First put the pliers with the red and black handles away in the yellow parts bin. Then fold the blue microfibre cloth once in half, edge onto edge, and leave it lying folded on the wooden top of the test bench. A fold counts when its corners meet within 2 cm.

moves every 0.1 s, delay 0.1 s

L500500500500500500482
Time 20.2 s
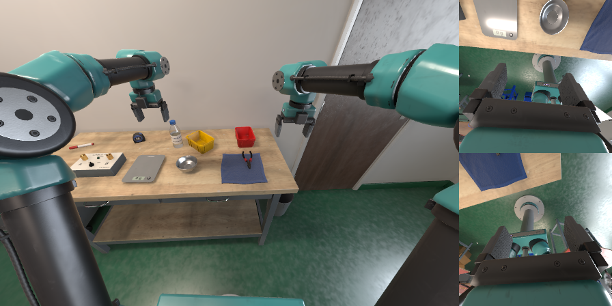C539 R559578373500600499600500496094 L424572394500600500600500497094

L508504502
L521511506
L533518509
L542523511500499500500
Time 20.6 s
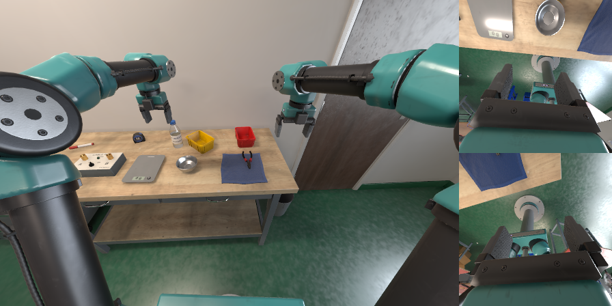C539 R559578373500600500600500496094 L431575396500600500600500497076

L547526513
L548526513
L547525512
L548526513
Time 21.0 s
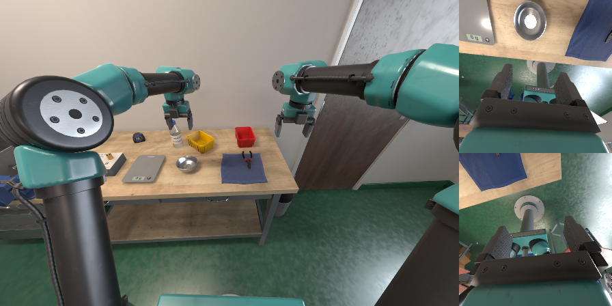C539 R559578373500600500600500496094 L451587401500600500600500498076

L547525513500499500500
L547525513
L546525513
L546525513
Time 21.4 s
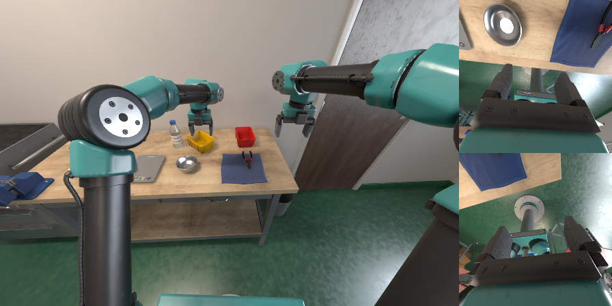C539 R559578373500600500600500496094 L472598407499600500600501499076

L547526513
L548526513500499499500
L547525512
L547525513
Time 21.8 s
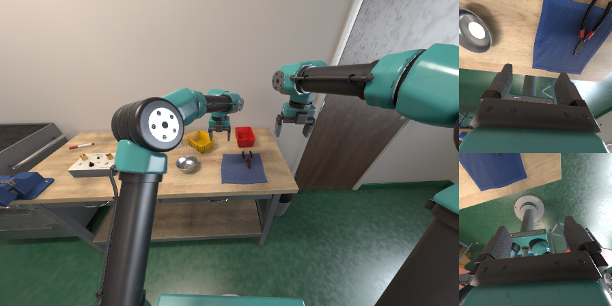C539 R559578373500600500600500496094 L493609412500600499600500500076

L546525513501500500500
L547526513
L544529512500499500500
L542535511
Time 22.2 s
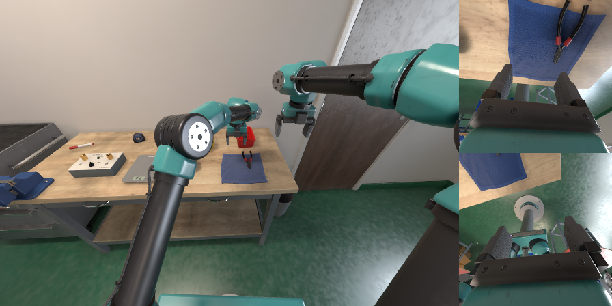C539 R559578373500600500600500496094 L514620418500600500600500500076

L534540509
L526546507
L516545505
L509539503
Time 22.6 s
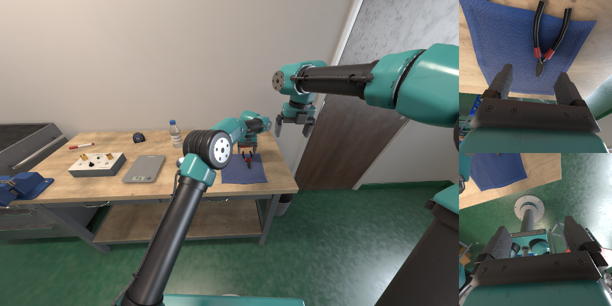C539 R559578373500600500600500496094 L527639421500600499600500501076

L503525501
L500510500
hold
hold
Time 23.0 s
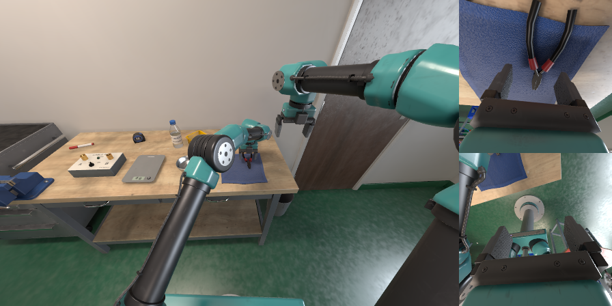C539 R559578373500600500600500496094 L529648422500600500600500501076

L501502501
L505511503501499500500
L507519504
L505519503
L502515501
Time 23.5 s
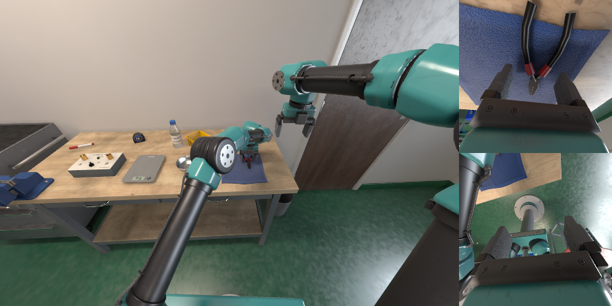C539 R559578373500600500600500496094 L530652423500600501600500502076

L500509500
hold
hold
L500499500
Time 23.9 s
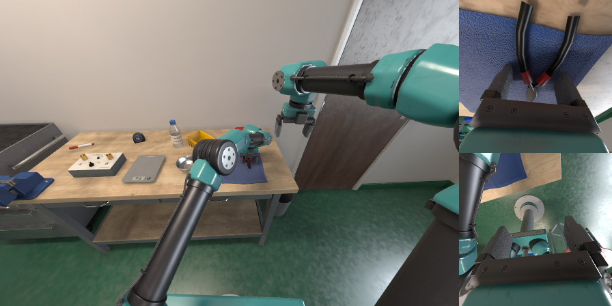C539 R559578373500600500600500496094 L531656423500600501600500502076

L500498500500500500490
L500498500500500500490
L500499500500500500460
L500499500500500500460
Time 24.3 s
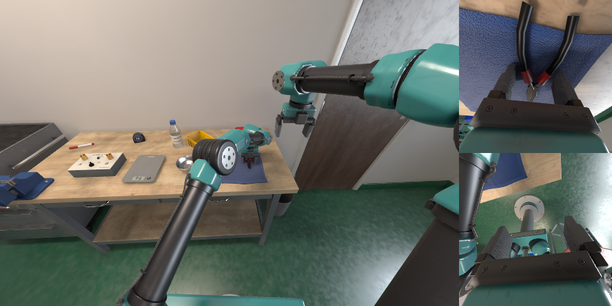C539 R559578373500600500600500496094 L531656423500600501600500502065

L500500500500500500460
L500500500500500500460
L499498500500499500490
L495486502503496501490
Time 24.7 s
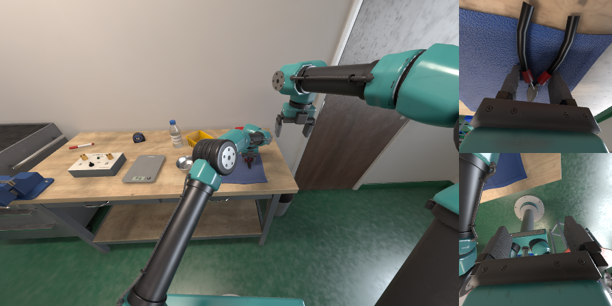C539 R559578373500600500600500496094 L531656423500600501600500502052

L489472504506492502490
L480464508508489503500
L472464512509486504500
L465467516510485505500
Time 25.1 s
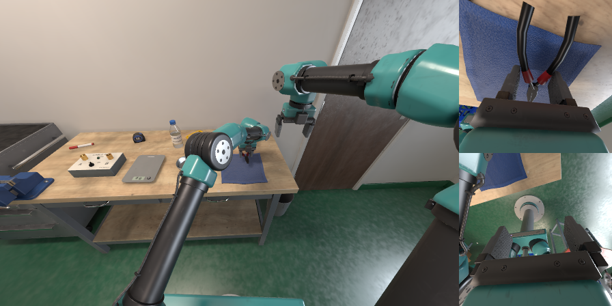C539 R559578373500600500600500496094 L524644426496599509599503516052

L460472519511485505500
L456479522510485505500
L453482524510486505500
L451486525510487504500
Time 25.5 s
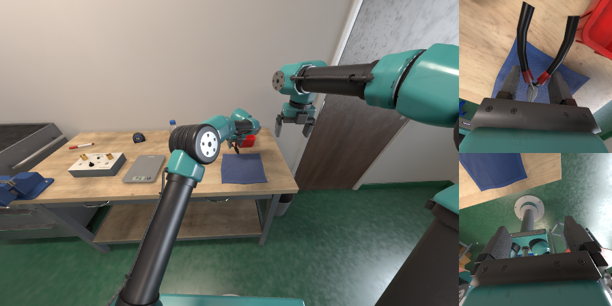C539 R559578373500600500600500496094 L506633435485596522592506539052

L451488525509488504500
L450491527508488504500
L450492527508488504500
L451494527508490503500
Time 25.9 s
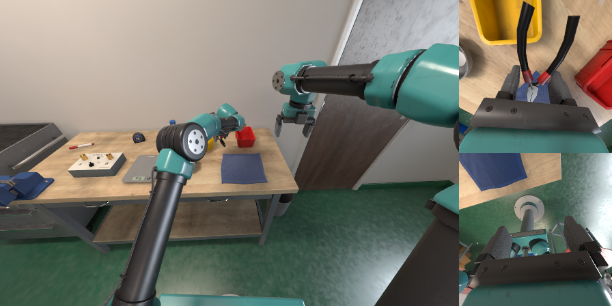C539 R559578373500600500600500496094 L484628446474592531583504556052

L451496527507491503500
L450497528506491503500
L453497528506492503500
L461498524504494502500
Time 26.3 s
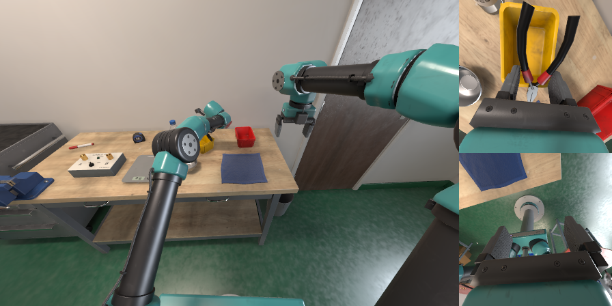C539 R559578373500600500600500496094 L462626459466587535574501568052

L470499519503496502500
L484500510
L495500503
hold
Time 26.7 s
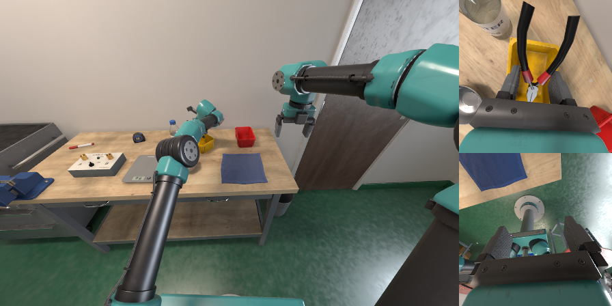C539 R559578373500600500600500496094 L452626465462585537570500571052

hold
L502513499
L503528498501500500500
L503538497
L503539496
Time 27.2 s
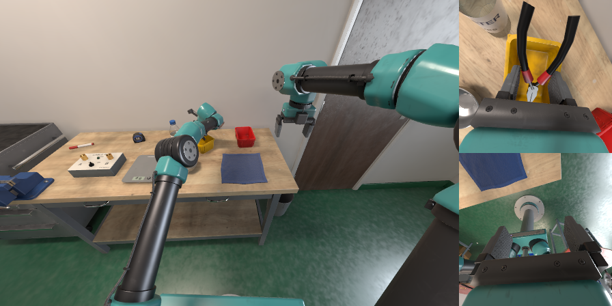C539 R559578373500600500600500496094 L452632465462585537570500571052

L503532497
L502521498500500500511
L501510499
hold
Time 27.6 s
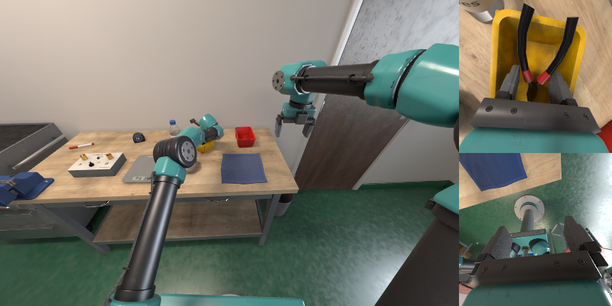C539 R559578373500600500600500496094 L453646464462585537570500571058

L500501500
hold
hold
hold
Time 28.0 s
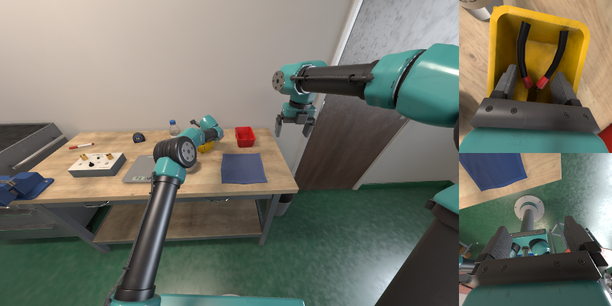C539 R559578373500600500600500496094 L453647464462585537570500571063

L503485497
L506470494
L510463488500504500500
L513467482498510501465
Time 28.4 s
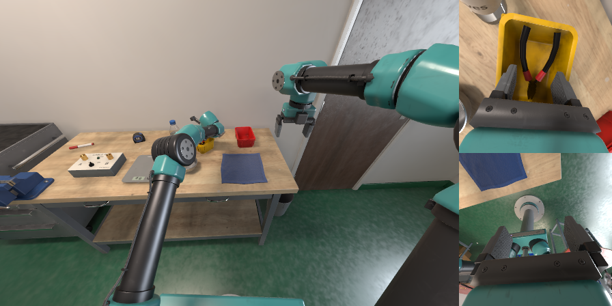C539 R559578373500600499600500496094 L455638462462585538571500571063

L514479479498515502500
R500501500500499500460 L513494478497517501500
R499505501501496501460 L512500478497518501500
R498511502502493501460 L513500478497519502500
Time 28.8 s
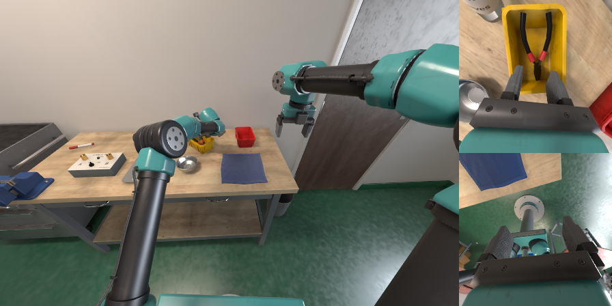C539 R559579373500600500600500498085 L461631452470585543585503553039

R497516502503490502460 L513500477497518502500
R496520503504487503460 L513500477497519501500
R496520503504485503466 L513500478497519501500
R496521503504485503500 L513501477497518501500
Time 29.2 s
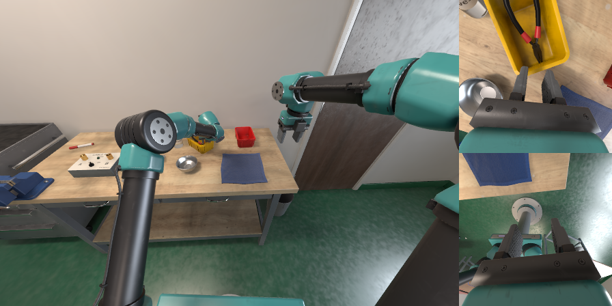C539 R557586374496600504599504515049 L467631442480586546596508526028

R496521503504485503500 L513501477497518501500
R496521503504485503500 L513500477497519502500
R496521503504485502500 L513500477497519502500
R496521503503486502500 L513501477497518501500
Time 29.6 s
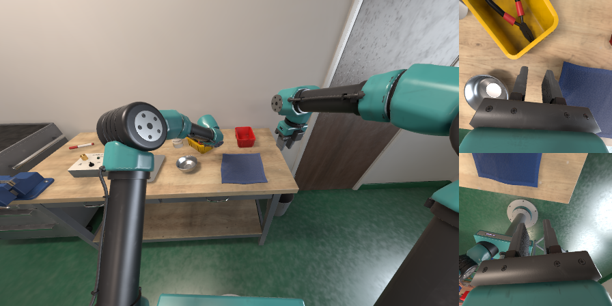C539 R555595375490599508593506537028 L473631432491588547599511497028

R495521503503486503500 L512502477497518501500
R495521502504485503500 L513502476497519502500
R496521502504485503500 L513501476497519502500
R496521503504486503500 L513502477496518502500
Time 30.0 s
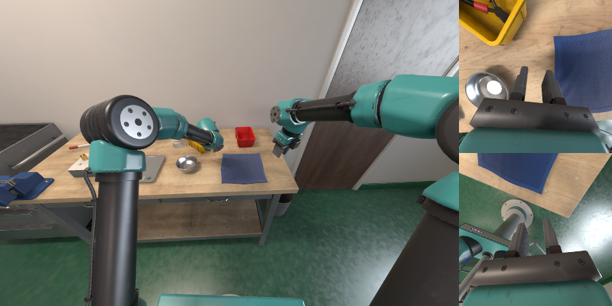C539 R553605376484598511582507557028 L478632422502590544594513469028

R496521503504485503500 L513502477497519502500
R496521503504485503500 L512502477497519501500
R496521503504485503500 L512502475497519501500
R496520502504486503500 L513502476497518502500
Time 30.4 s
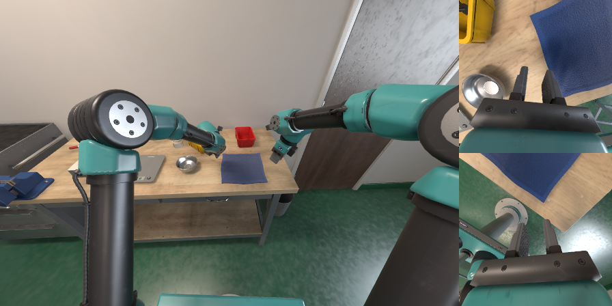C539 R552614378476596512566507575028 L484633411512592538581513443028

R496521502503486503500 L513502476497518502500
R496521502503485503500 L512502477497518502500
R495521503504485503500 L512502476497519502500
R495521502504486503500 L512502476497519502500
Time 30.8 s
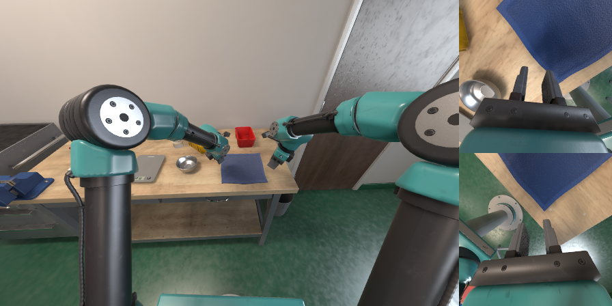C539 R550623379469594511547505588028 L489634401518594530562513422028

R496522502504486502500 L512502476497519502500
R496523503504485502500 L512504476496519502500
R494524503504485503500 L511508478496519501500
R494527503504485503500 L510514481497519501500
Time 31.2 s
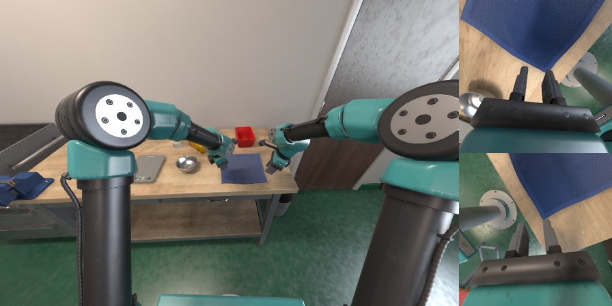C539 R548633380463593509526501596028 L494635390523595519536510407028

R494528504503485503500 L508521484497518502500
R494529504503486503500 L506527486497518502500
R494525503503489502500 L504527489498516502500
R496518502503492502500 L503523493498512501500
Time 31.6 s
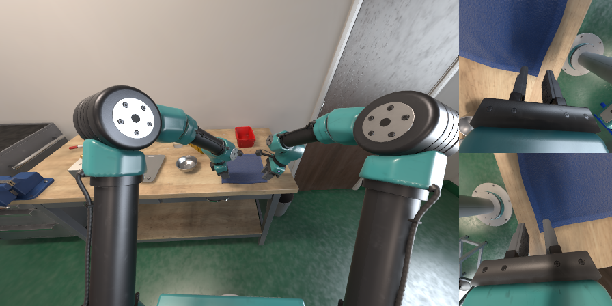C539 R545646381458590506505496600028 L497645383524597509509507401028

R498509502501495501500 L502513497499506500500
L500504499500502500500
hold
R500500500 L500500500
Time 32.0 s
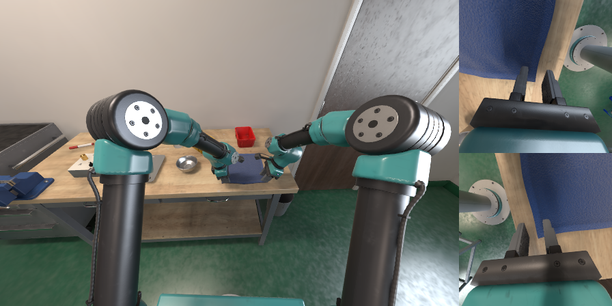C539 R544649382456590504499495600028 L498650382524597506501506400028

R500502499 L500501500
R502508499 L501506499
R504514500 L501511498499500500500
R503515500 L500512498
R501512500 L499511499
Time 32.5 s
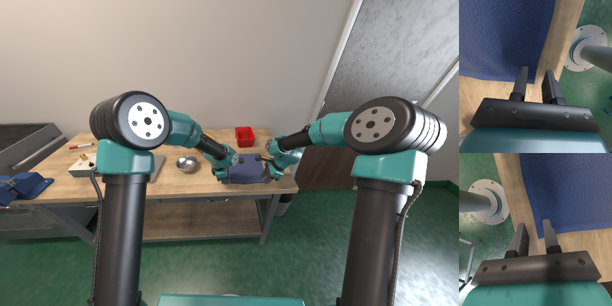C539 R545652382456590504499495600028 L498652381524597505501505400028

R501507500 L500508500
R501504500 L500505500
R500502500 L500502500
hold
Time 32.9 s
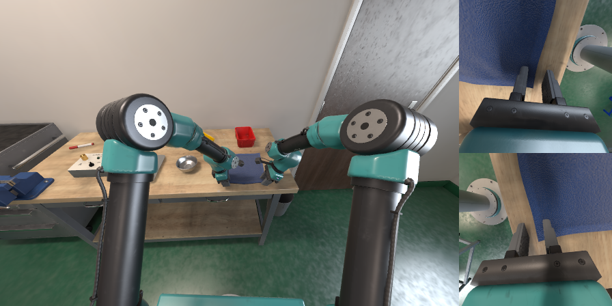C539 R545656382456590504499495600028 L498656381524597505501505400028

hold
R500501500
R500502500 L500502500
R500503500500500500491 L500503500500500500491
R500503502 L500503502
R500503503500500500484 L500503504500500500482
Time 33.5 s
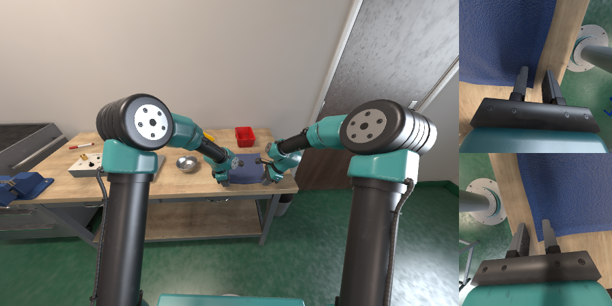C539 R545656382456590505499494600022 L498656381524597505501505400024

R499503504 L500503504
R499503504499500500494 L500503503499500500494
R499503505499500500494 L500503504499500500494
R499503504 L500503504
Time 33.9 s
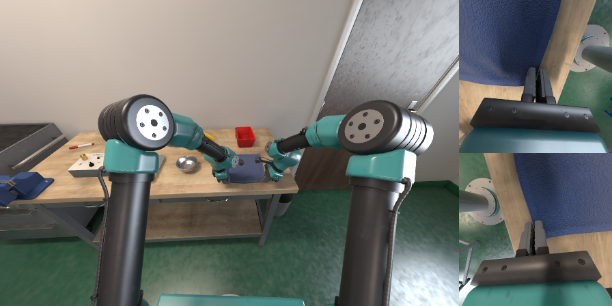C539 R545656384457590505499494600004 L498656383524597505501505400005

R500503503
hold
hold
R500489506 L499490506
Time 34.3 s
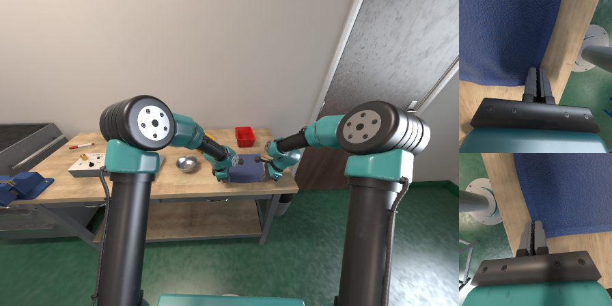C539 R545656385456590504499495600003 L498656384524597505501505400004

R500475512 L499476513
R499465521501500500500 L500467521501500500500
R499464529 L499464529
R499467537502500501500 L499468537501500500500
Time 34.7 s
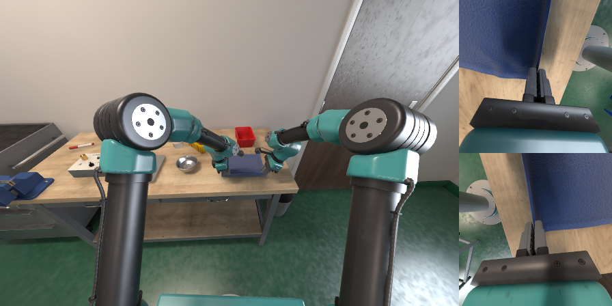C539 R545645392456590505499494600003 L498645391524597506501506400003

R499475543 L499475543502500500500
R499484547502500500500 L499484548
R498492548 L499492549502500500500
R499502549502500500500 L499503549
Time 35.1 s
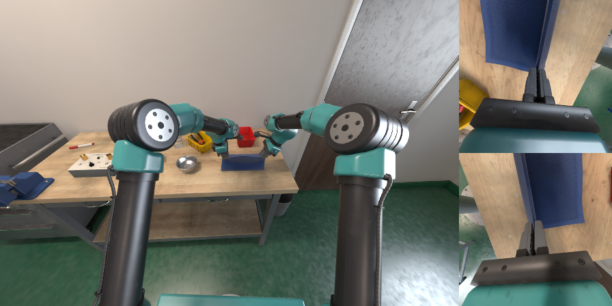C539 R545635411456590507499492600003 L498635410524597507501507400003

R499510548 L498511548502500500500
R499520544 L499521544
R498527540501501500500 L499527539
R499528529 L499528529501500500500
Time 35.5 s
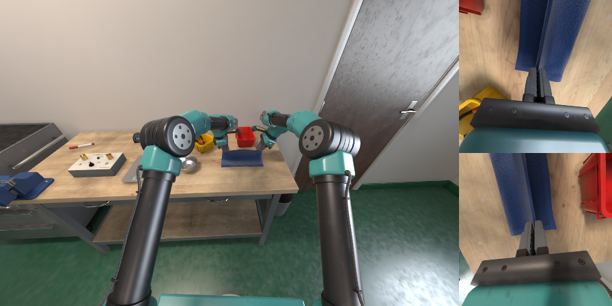C539 R544641431456589508499491600003 L497641430524597509501509400003

R500524518 L499524519
R500521513501500500500 L500522513
R500519509 L500519509
R500511504 L500511504
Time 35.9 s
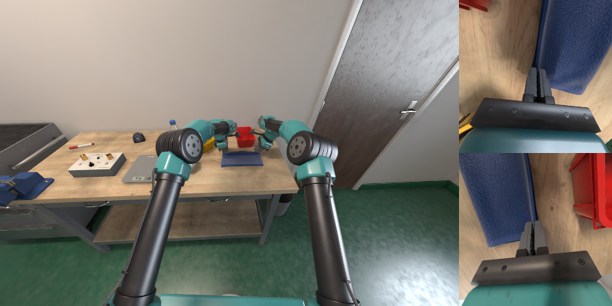C539 R544651439456589509499490600003 L497652438524597509500510400003

hold
hold
R500500500
R500500500500500500539 L500500500500500500539
L500499500
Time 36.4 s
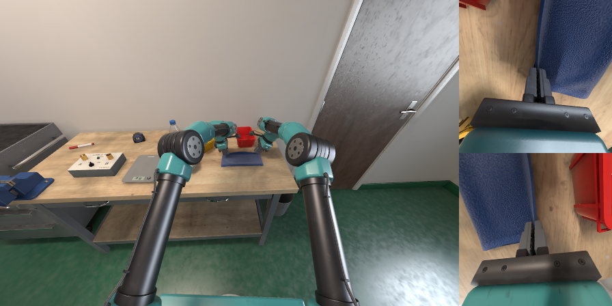C539 R544653440456589509500490599003 L497654439524597510501510400003

R500499500
R500497500 L500497500
R500494500 L500494500
R500486498 L500486498
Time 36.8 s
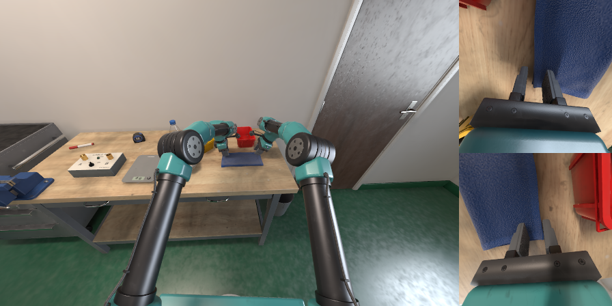C539 R544653439456589509500490599032 L497653439524597510501510400033

R500477494500500500514 L500478494500500500513
R503470485 L498470485
R507468476 L495467476
R509470468 L492469468
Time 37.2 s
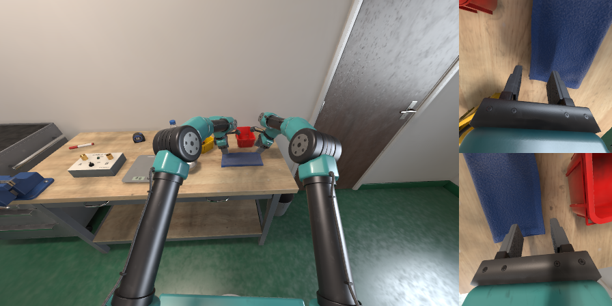C539 R544644436456589509500490599054 L497644436524597510501510401051

R510476465 L491476464
R509481469 L493481469
R506487478 L495487478
R503493489 L496493488
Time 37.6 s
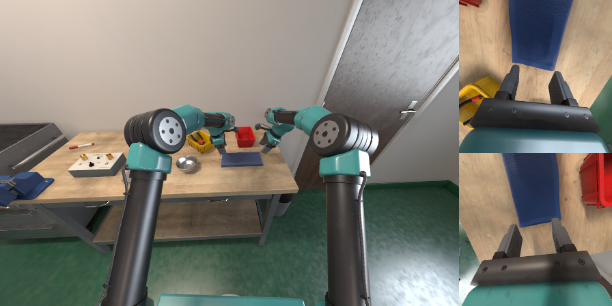C539 R548633423456589509500489599055 L493633422524596510501510401055

R501498497
hold
hold
hold
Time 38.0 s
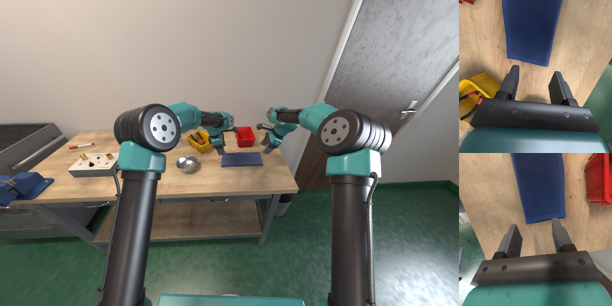C539 R549631419456589509500490599055 L492631419524596510501510401055

R500500500
hold
hold
hold
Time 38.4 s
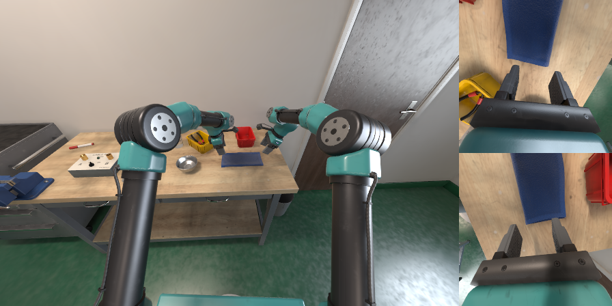C539 R549631419456589509500490599055 L492631419524597510501510401055

hold
hold
hold
hold
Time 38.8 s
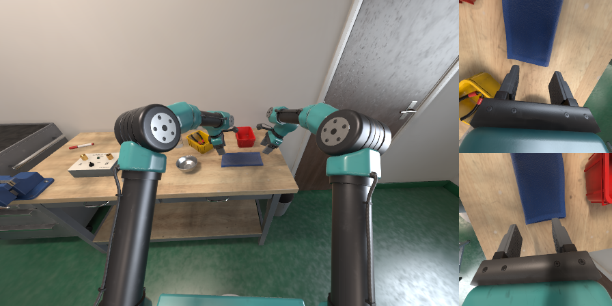C539 R549631419456589509500490599055 L492631419524597510501510401055

done
